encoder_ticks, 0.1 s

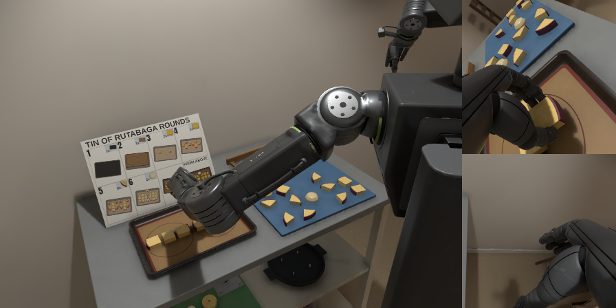R joints 123 13 -110 88 86 -69 77, 568 21 429, 0 0 -100, 100 0 0, 81, tips 13 -10 103, 18 89 104, 3 90 105, -11 90 102, -24 88 86. L joints -50 47 38 85 104 -69 -96, 204 528 49, 0 0 -100, -64 77 0, 31, tips 13 -18 104, 19 -61 105, 5 -62 105, -9 -35 47, -18 -35 42. Torso joints 863. Base. Camera -582 280 781, 83 21 -51, 21 -98 -6
3442,2191,794,3048,3029,1266,2922,81,13,-10,103,18,89,104,3,90,105,-11,90,102,-24,88,86,1476,2585,2484,3012,3234,1267,955,31,13,-18,104,19,-61,105,5,-62,105,-9,-35,47,-18,-35,42,863,0,0,2048

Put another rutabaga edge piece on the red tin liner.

3443,2191,794,3048,3029,1266,2922,81,13,-10,103,18,89,104,3,90,105,-11,90,102,-24,88,86,1482,2585,2476,3004,3233,1269,952,16,13,-32,101,19,-53,104,5,-54,103,-9,-35,47,-18,-35,42,863,0,0,2048
